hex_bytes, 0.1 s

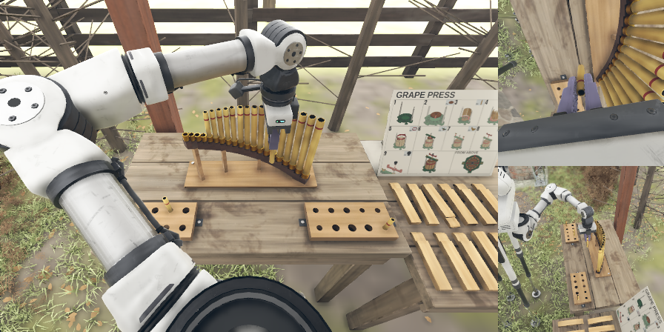R 59 386 417, 1 100 1, -6 -1 100, 12. Base. Head 0 49. Camera 630, 0 75 66, 100 0 0

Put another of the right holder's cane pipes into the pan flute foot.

91488F7B57FE7FE76CFF0800800800800800
